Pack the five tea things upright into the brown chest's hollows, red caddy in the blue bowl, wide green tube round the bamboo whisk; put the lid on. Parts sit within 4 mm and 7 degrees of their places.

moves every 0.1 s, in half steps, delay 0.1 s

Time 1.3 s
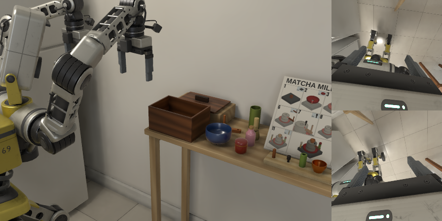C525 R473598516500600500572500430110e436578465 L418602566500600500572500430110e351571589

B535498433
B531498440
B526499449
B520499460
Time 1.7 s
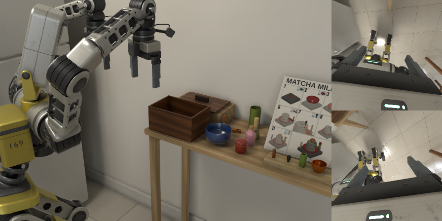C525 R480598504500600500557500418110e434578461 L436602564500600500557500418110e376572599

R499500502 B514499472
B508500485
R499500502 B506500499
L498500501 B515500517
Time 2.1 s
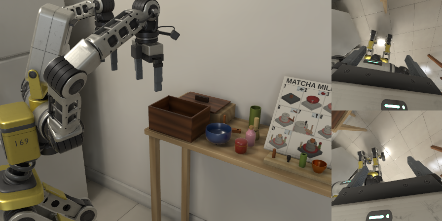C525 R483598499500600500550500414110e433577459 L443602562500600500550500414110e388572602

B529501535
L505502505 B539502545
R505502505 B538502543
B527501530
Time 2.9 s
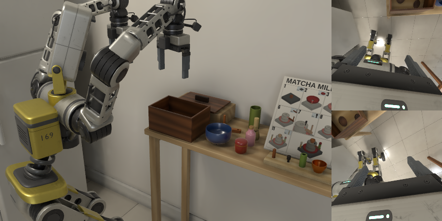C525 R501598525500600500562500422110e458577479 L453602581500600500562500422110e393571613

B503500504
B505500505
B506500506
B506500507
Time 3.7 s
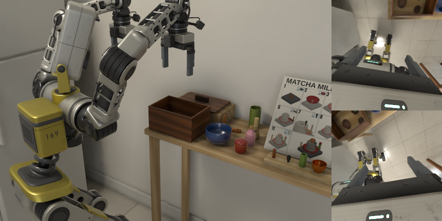C525 R506598532500600500565500424110e463577483 L455602586500600500565500424110e394571616

B509500510
B510500511
B510500512
B510500512
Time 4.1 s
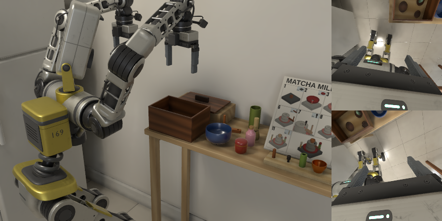C525 R509598538500600500567500426110e468577488 L457602591500600500568500426110e395571618

B511500512
B511500512
B511500513
B511500513
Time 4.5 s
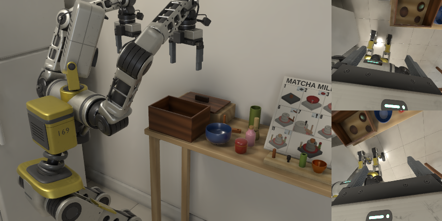C525 R513598545500600500570500429110e474577494 L459602596500600500570500429110e396571621

B511500512
B510500512
B510501512
B510501511
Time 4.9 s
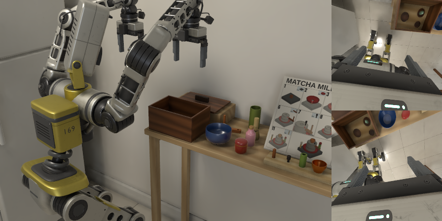C525 R517598553500600500573500431110e480577500 L461602601500600500573500432110e397571624

B509500511
B509500510
B508500510
B508500509
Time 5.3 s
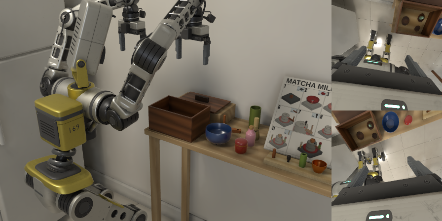C525 R520598559500600500575500434110e484577506 L462602606500600500575500434110e397571627

B507500508
B506500507
B505500506
B505500505
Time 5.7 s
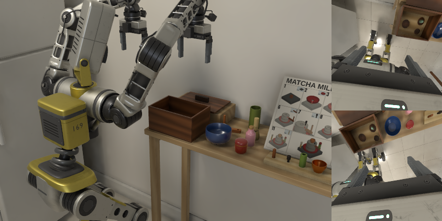C525 R521598564500600500577500436110e488577510 L463602610500600500577500436110e398571629

B504500504
B503500504
hold
hold
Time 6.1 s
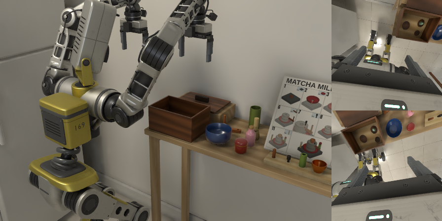C525 R522598567500600500577500437110e490577512 L463602612500600500577500437110e398571630

hold
hold
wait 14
R521518500500500500460e526516495 L493500525
R542538499500498500460e544526491 L484500551
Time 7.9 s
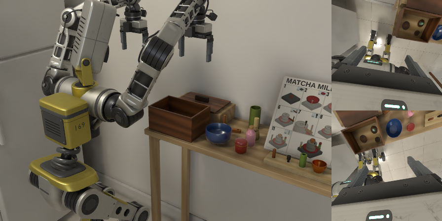C525 R522598567500600500577500437110e490577512 L463602612500600500577500437110e398571630

R560558500500498500463 L478502573
R568564500500498500500 L472500586
R575568500 L470500591
R577570499500498500500 L472500592e468512541
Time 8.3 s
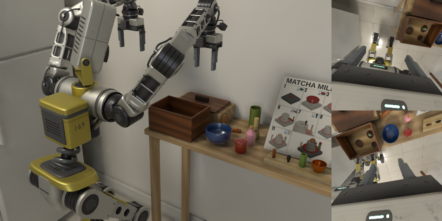C525 R534609567500600500578500438062e499583511 L458602626500600500577500437110e392573639

R575570498 L470500591e470512533
R573568498501498498500 L472500586e474514532
R575568500501496498500 L479500569
R575568500 L485500548
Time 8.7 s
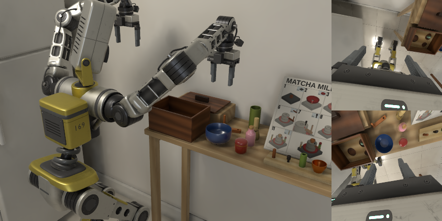C525 R551624566500600500579500439062e508590512 L452602646500600500577500437110e386576648

R575570498500498500500 L493500525
R575568498 L498500508
R573570498500498500500
R569572498
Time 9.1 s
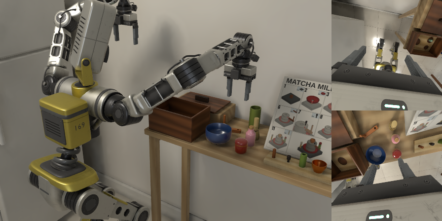C525 R567639566499600500580501440062e516596517 L450602652500600500577500437110e384577651

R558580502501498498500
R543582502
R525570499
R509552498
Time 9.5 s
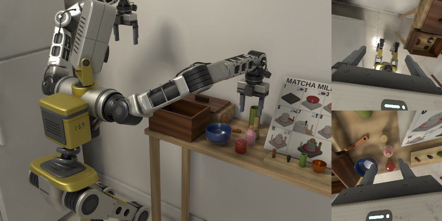C525 R580656566500600500581500441062e523603522 L450602652500600500577500437110e384577650

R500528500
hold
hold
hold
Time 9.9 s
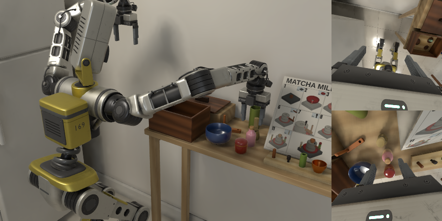C525 R581663566500600500581500441062e524606521 L450602652500600500577500437110e384577650

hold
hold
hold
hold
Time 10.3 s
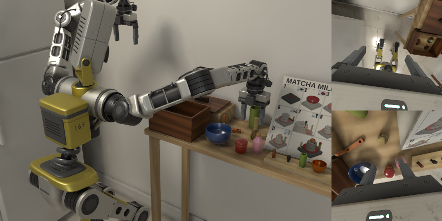C525 R581663566500600500581500441062e524606521 L450602652500600500577500437110e384577650

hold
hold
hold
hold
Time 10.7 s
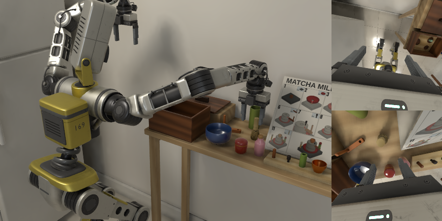C525 R581663566500600500581500441062e524606521 L450602652500600500577500437110e384577650

R503502488500510500514
R508502473500520500500e496496493
R511504461500530500500e496498486
R512502458500534500500
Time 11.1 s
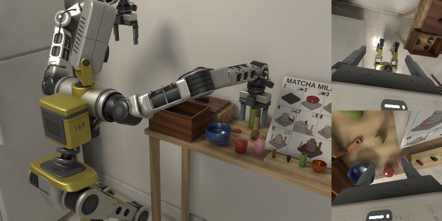C525 R582664563500600500576500435076e523605520 L450602652500600500577500437110e384577650

R513504454500536500500
R513504452500538500500
R512506451498538499500
R510514455498534499500
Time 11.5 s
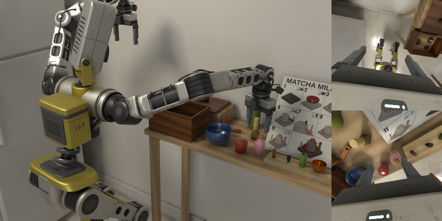C525 R584664554500600501556500417076e523607516 L450602652500600500577500437110e384577650

R508542473500522500500
R503568488500510500500
R501568496
R500548500
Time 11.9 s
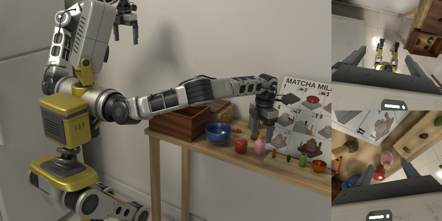C525 R586673547500600500541500409076e523611512 L450602652500600500577500437110e384577650

R500524500
R500508500
hold
R500500500500500500460
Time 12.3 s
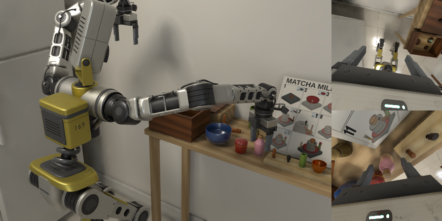C525 R586679547500600500541500409076e524613512 L450602652500600500577500437110e384577650

R500500500500500500460
R500500500500500500463
hold
R500494500
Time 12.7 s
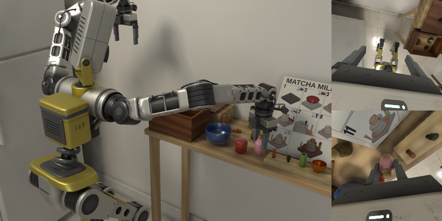C525 R586679547500600500541500409038e524613512 L450602652500600500577500437110e384577650

R499472502
R499444502
R500418500
R500402500e489460518
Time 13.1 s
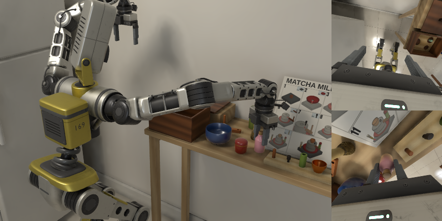C525 R586673547500600500541500409038e523611512 L450602652500600500577500437110e384577650

R500396500e489456526
R495398503
R475414514499494502500
R453432528500488500500
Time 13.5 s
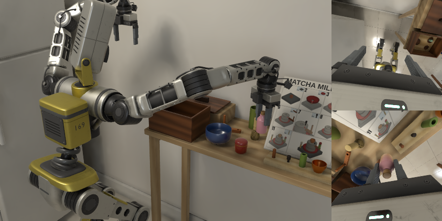C525 R586652547500600500541500409038e520603516 L450602652500600500577500437110e384577650

R431464539500484500500
R417490545500482500500
R411506550499482502500
R411506552501482502500e477488477
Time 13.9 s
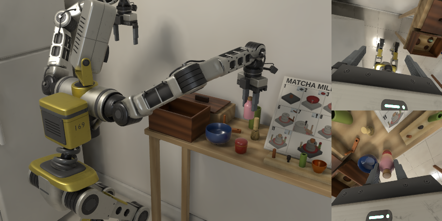C525 R572643555501600500551499414038e515598511 L450602652500600500577500437110e384577650

R411506552502480501500
R409506549500480500500
R409506549499480502500
R411506552501480502500
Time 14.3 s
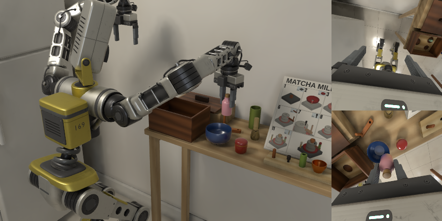C525 R552644566501600499562499422038e510596507 L450602652500600500577500437110e384577650

R411506552502480501500
R411504552502480501500
R411504552501480502500e487472523
R414506549499482502500e494478528
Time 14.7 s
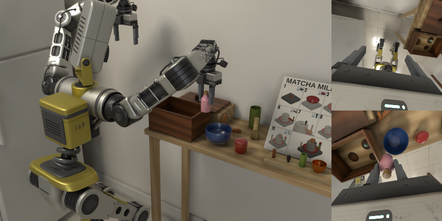C525 R533645577501600500573499432038e508592509 L450602652500600500577500437110e384577650

R430506541500486500500e506494522
R453504528501490502500e508500517
R475502516501494502500
hold
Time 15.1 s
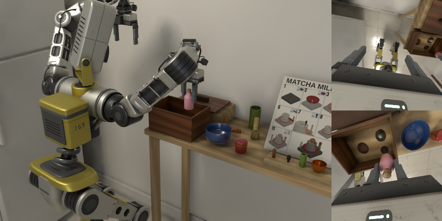C525 R518646585500600499580499441038e508589514 L450602652500600500577500437110e384577650

hold
hold
R500524500
R500550500501500498500
